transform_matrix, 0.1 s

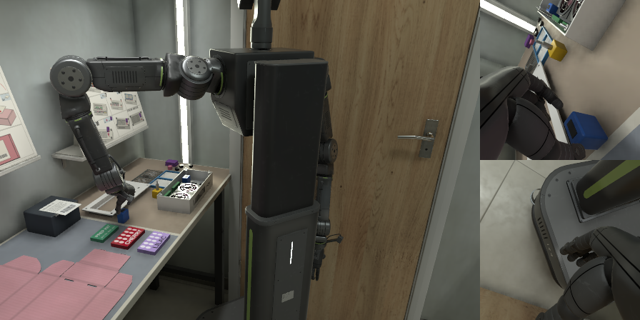R 0 -291 474, 29 -49 -82, -41 71 -57, 81, tips 13 -10 103, 18 89 104, 3 90 105, -11 90 102, -24 88 86. L 224 410 817, 28 15 -95, -69 72 -8, 30, tips 13 -10 104, 13 -68 105, 5 -36 62, -9 -34 55, -18 -33 50. Base. Camera -882 588 1400, 81 -46 -36, -48 -88 2
right matrix: -0.868 -0.407 0.285 0.000 -0.497 0.714 -0.493 -0.291 -0.003 -0.570 -0.822 0.474; gripper: 0.081; thumb: 0.013 -0.010 0.103; index: 0.018 0.089 0.104; middle: 0.003 0.090 0.105; ring: -0.011 0.090 0.102; little: -0.024 0.088 0.086
left matrix: -0.671 -0.687 0.279 0.224 -0.675 0.721 0.155 0.410 -0.308 -0.085 -0.948 0.817; gripper: 0.030; thumb: 0.013 -0.010 0.104; index: 0.013 -0.068 0.105; middle: 0.005 -0.036 0.062; ring: -0.009 -0.034 0.055; little: -0.018 -0.033 0.050
base: 0.000 0.000 0.000

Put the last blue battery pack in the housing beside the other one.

right matrix: -0.868 -0.407 0.285 0.000 -0.497 0.714 -0.493 -0.291 -0.003 -0.569 -0.822 0.474
left matrix: -0.670 -0.688 0.278 0.228 -0.676 0.721 0.156 0.413 -0.308 -0.084 -0.948 0.800; gripper: 0.031; thumb: 0.013 -0.009 0.104; index: 0.013 -0.069 0.105; little: -0.017 -0.033 0.050
